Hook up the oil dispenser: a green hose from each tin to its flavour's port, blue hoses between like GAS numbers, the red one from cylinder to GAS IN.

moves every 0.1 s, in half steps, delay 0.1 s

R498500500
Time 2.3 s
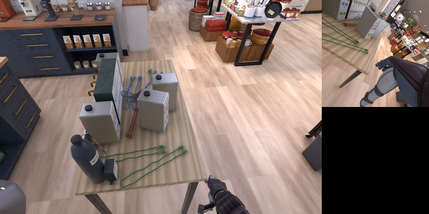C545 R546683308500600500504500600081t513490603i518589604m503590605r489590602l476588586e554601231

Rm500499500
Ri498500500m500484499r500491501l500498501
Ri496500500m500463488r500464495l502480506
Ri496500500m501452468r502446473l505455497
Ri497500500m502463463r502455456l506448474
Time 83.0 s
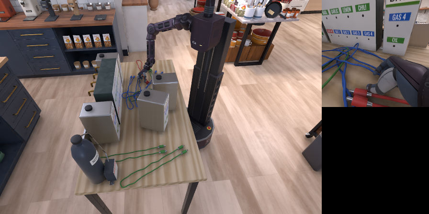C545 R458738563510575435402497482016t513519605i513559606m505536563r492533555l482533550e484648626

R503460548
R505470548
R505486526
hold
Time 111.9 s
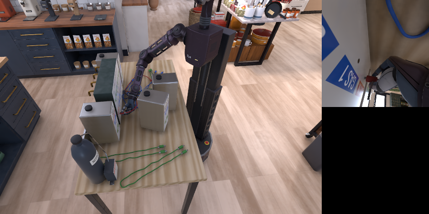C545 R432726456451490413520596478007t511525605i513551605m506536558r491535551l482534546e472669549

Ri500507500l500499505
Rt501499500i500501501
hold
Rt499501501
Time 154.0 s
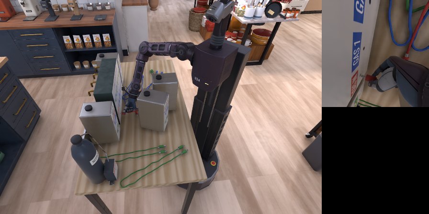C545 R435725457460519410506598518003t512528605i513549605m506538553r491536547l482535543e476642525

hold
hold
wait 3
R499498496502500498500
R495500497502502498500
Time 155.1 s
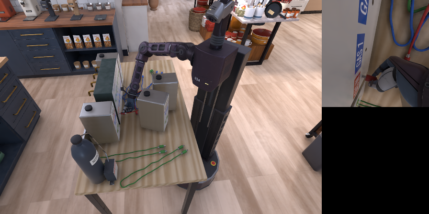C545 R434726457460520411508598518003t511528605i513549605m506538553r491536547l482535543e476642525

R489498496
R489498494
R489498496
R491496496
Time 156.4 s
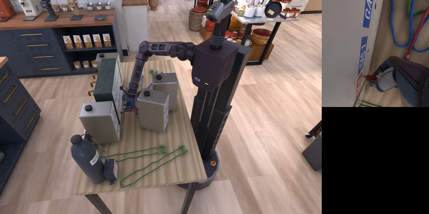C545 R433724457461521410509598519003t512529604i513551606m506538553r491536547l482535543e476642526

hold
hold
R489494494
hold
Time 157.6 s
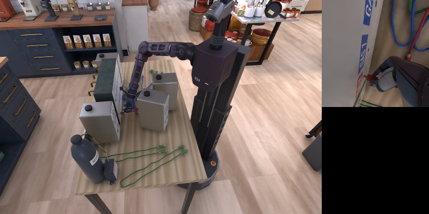C545 R433725457460520411509598519002t510530604i513551606m506538553r491536547l482535543e475642525

hold
hold
hold
R499496494t505523490i505474488
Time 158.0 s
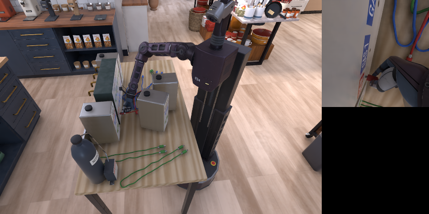C545 R432725456460521411509598519002t510530604i513551606m506538553r491536547l482535543e475642524

R503498495t502508498i502491498
R503500495t500499500i500501500
Rt499497500i499503500
Rt500495499i499505499
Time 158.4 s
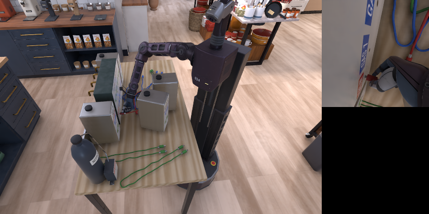C545 R432725456460520411508598518004t510529604i513553606m506538553r491536547l482535543e475642524

Rt501491500i499507499m500499504r500499504l500499503
Rt502493500i500506499r500499503
Ri500502500m500499507r500498506l501498505
Rr500500503l500500503
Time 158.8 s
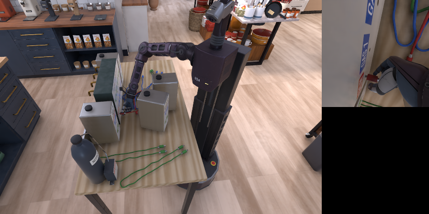C545 R432725456460520411508598518014t511521604i512559605m506537555r491535549l482534545e475642524

Rt501500500i500498500m500500505r500501503
Rm500500502r500500502l500500501
Rm500500502r500500502l500500501
hold
Rr500500501l500500501
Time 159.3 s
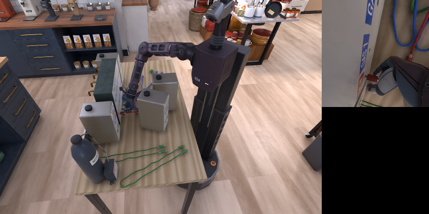C545 R432725456460520411508598518015t512520604i512559605m506536562r491535554l481534548e475642524

Rr500499501
hold
Rl501500501
hold
hold
Rl500499501
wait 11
R507502495498500502500
R513504493499498506500
R519508494500498510500
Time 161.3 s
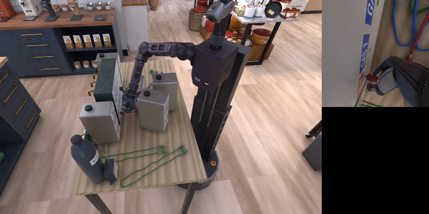C545 R432725456460519410507598518015t512520604i512558605m506536562r491534555l482533550e476643525

R523510492500498512500
R523510492498498511500
R517508493500498508500
R511504496
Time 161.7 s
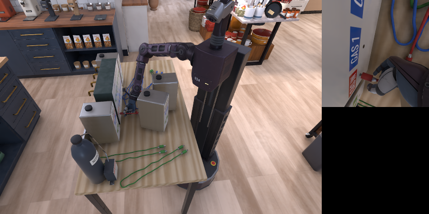C545 R436727455460516410500598517015t512520604i512558605m506536562r492534555l482533550e476644524

hold
Rl501501500
hold
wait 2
R503490506
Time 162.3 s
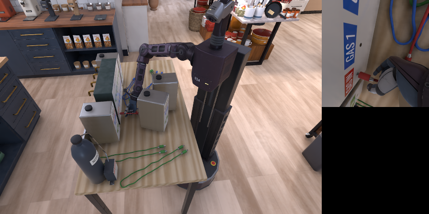C545 R437728455460515410498598518015t512520604i512558605m506536562r492534555l483533550e476645524

R504484511t500504501i500495500
R506486509l500499500
Rt500504500i500494500
Rt500505500i501494500
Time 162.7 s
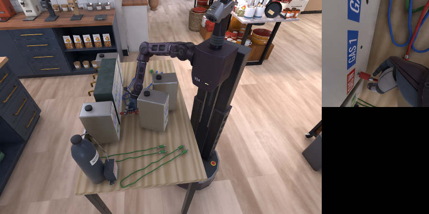C545 R437726457460515410498598518010t512523605i513555605m506536562r492534555l483533550e476642526

R501500496t500506500i501494500
Ri501494500
Rt500505500i500494500
Rt500506500i500494500
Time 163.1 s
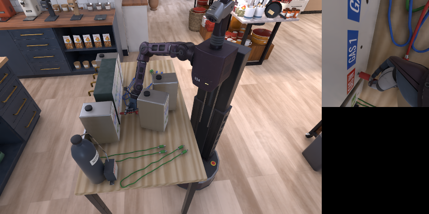C545 R437726457460515410498598518001t512529605i514548606m506536562r492534555l483532550e477643526

Rt500503499i500498499
Rt502514495i503485494m499500499r500500499l500500499
Rt503527488i505473487m500500498r500500497l500500498
Rt505535482i507467480m500500497
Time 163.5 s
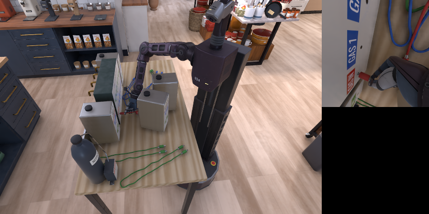C545 R437726457460515410498598518000t513529605i514544606m505536562r492534555l482532550e477643526

Rl501500498
R497498496m500500497r500500498l501500498
R495498497i507468481r500500498
Rm500500497r500500498l500500498
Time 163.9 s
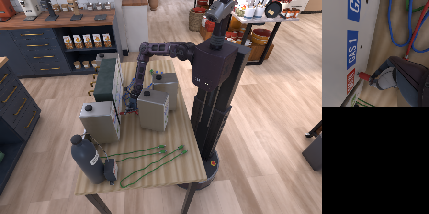C545 R437726457460515410498598518000t512531605i514545606m506536558r492534552l483533547e477643526

Rr500500498l500500498
hold
Rm500500497r500500498l500501498
hold
R495498495
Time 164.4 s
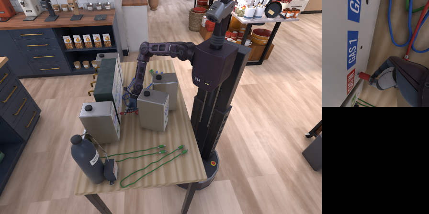C545 R437726457460516409498598518000t512531605i514545606m506536555r492533549l482533545e477643526

R493498493
R489496494m500501499r500501499l500501499
R487496494
R485494495
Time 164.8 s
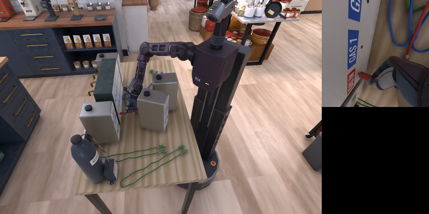C545 R437726457461516409499598518000t512531605i514545606m506536553r492534548l482534544e477643526

R482494493498502502500
R478494494m500501500r500501499
R478494494
R477494494
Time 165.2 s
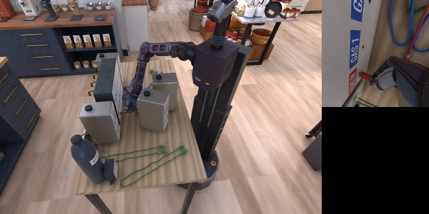C545 R436725457461515409499599517000t511531605i514545606m506537553r492535547l482535543e477643526

R476492492
hold
hold
R478492494
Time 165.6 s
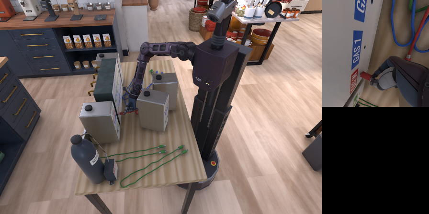C545 R436725456461516409499598517000t509532604i513547606m506538553r492535547l482535543e477643526

hold
R485494495
R487494494
R493494495
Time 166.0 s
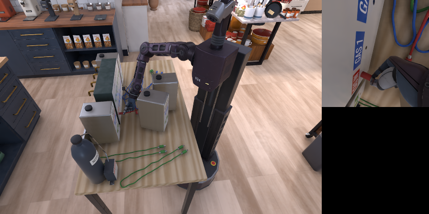C545 R435725456461516409499599517000t509533604i513547606m506538553r492535547l482535543e477643526

R501496496e493490495
R507498497
R514500497
R510500498
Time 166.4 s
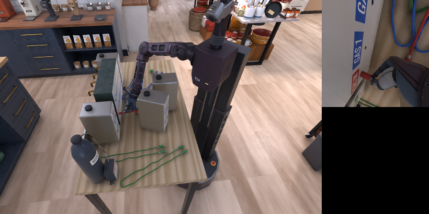C545 R435725457460515410498599517000t510533604i513546606m506538553r492535547l482535543e476642525

R504498497
R499498496
R497498494t506531484r499501500l500501500
Rt505522490i505476488m500499502r500500501l500500501
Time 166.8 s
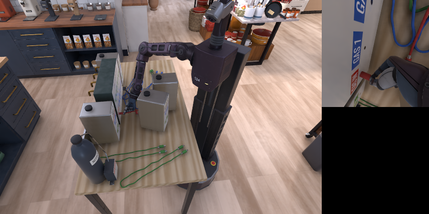C545 R435725457460515410498599517000t511533604i513546606m506538553r492535547l482535543e476642525

R499496496t503503498i501496497m500498506r500499503l500499502
R502498498t502489500i499510499m500500507r500498507l501498506
R504498497t502486500i499512498m500500508r500499505l500499504
R506498497t502486501i499513499l500499503
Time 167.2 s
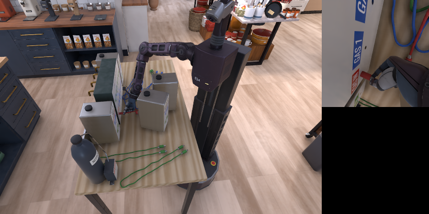C545 R435725456460515410498599517000t511531604i513549606m506537558r492534550l482534545e476642525

R508498498t501493501i500507500r500500502l500500503
R509498502t500499500i500502500l500500504
R509498506i500499501r500500502l500500504
R511496514
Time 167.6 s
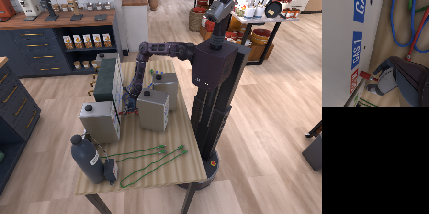C545 R436725457460515410498599517018t513519605i513560605m506537563r492534554l482533550e476642525

R512492520i500499500
R515484528502498500500
R521476533504496499500l500500499
R528464539508496498500
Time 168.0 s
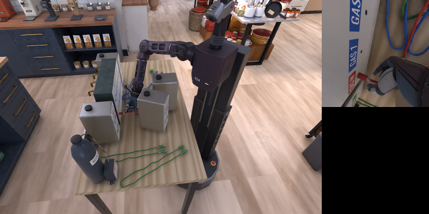C545 R438724461460515410498598517016t513520604i513559605m506537563r492534555l482533552e477639528

R533456547510494498500
R540446549511492496500l500500499
R544442551513490495500
R549438554516488497500
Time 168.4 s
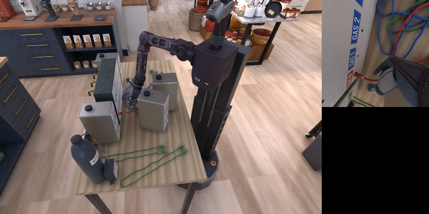C545 R444715471464522409499597524016t513520604i513559605m506537563r492534555l482533551e477624531

R551440553518488497500
R550446547518488497500
R547456542516488497500
R540468537511490496500
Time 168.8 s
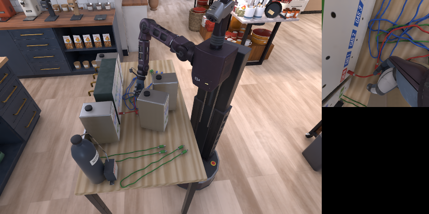C545 R454704483472533410499594535016t513520604i513559605m506537563r492534555l482533551e480605531

R532478530509492496500
R525486524508494498500
R519494515506496499500
R511498506
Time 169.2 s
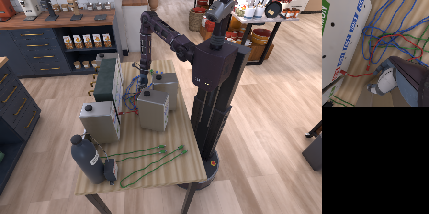C545 R460699490477540411499591542016t513520604i513559605m506537563r492534555l482533551e483595530

hold
hold
hold
hold
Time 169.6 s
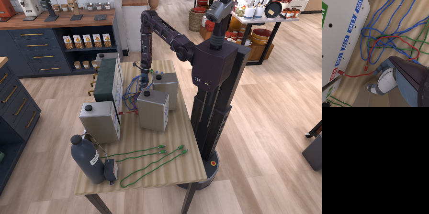C545 R462699491478541412499590543016t513520604i513559605m506537563r492534555l482533551e483594529

hold
R502502498
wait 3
R502500498501498504500
R501500496502494508500
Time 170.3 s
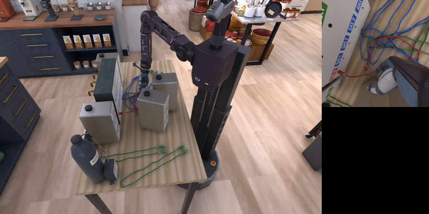C545 R462699491478541412499590543016t513520604i513559605m506537563r492534555l482533551e483595529

R501502496502490512500
R499504494503486518500
R497508493505482524500
R496508491506478531500
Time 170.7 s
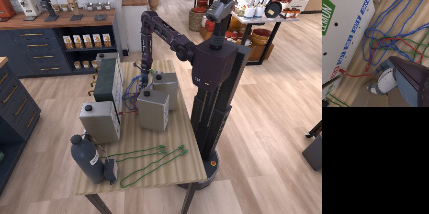C545 R461699491481541411489589543016t513520604i513559605m506537563r492534555l482533551e483596530

R494510491506472540500
R491512487505466546500
R489516486506460552500
R489516484506456554500
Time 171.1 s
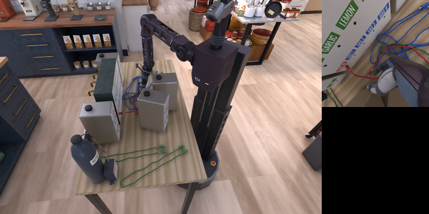C545 R460701489488540409458581541016t513520604i513559605m506537563r492534555l482533551e481601531

R489518484509454555500
R488518482511454555500
R486518480512452553500
R486518480516450550500
